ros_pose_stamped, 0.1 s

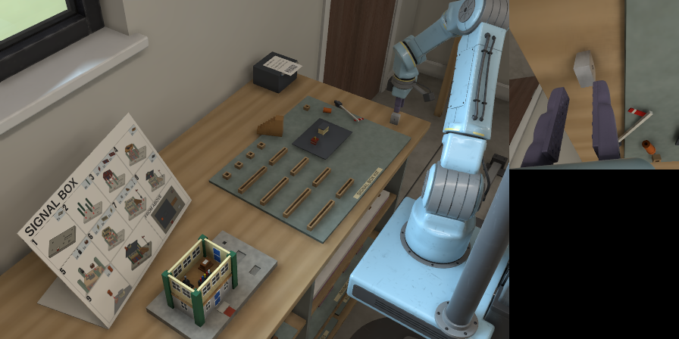R 353 -419 69, 0 0 -100, -6 100 0, 24. Base. Camera -74 943 1062, 43 -60 -68, -82 -58 0
pose: {position: {x: 0.3527, y: -0.4192, z: 0.0692}, orientation: {x: 0.028, y: -1.000, z: 0.001, w: 0.002}}
gripper: {position: 0.0240}
base: {forward: 0.0000, left: 0.0000, turn_left: 0.000}

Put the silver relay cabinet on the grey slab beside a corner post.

pose: {position: {x: 0.3531, y: -0.4188, z: 0.0669}, orientation: {x: 0.030, y: -1.000, z: 0.002, w: 0.002}}
base: {forward: 0.0000, left: 0.0002, turn_left: 0.000}
